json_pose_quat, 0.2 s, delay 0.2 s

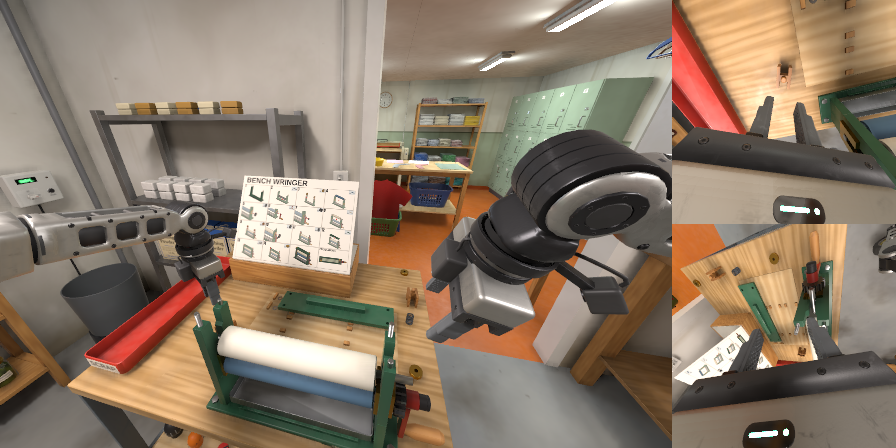R 362 -146 302, 36 15 -92, -91 29 -31, 62. L 561 290 153, 4 0 -100, -68 -74 -3, 29. Base. Head -1 25. Camera 133 -2 536, 91 -2 -42, -2 -100 0
{"right": {"position": [0.362, -0.146, 0.302], "rotation": [0.194, -0.593, 0.780, -0.050], "gripper": 0.062}, "left": {"position": [0.561, 0.290, 0.153], "rotation": [0.008, -0.932, 0.363, -0.019], "gripper": 0.029}, "base": [0.000, 0.000, 0.000], "head": [-0.021, 0.430]}

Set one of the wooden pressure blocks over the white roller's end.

{"right": {"position": [0.362, -0.259, 0.317], "rotation": [0.199, -0.579, 0.783, -0.111]}, "left": {"position": [0.574, 0.286, 0.113], "rotation": [0.000, -0.956, 0.295, -0.001]}}
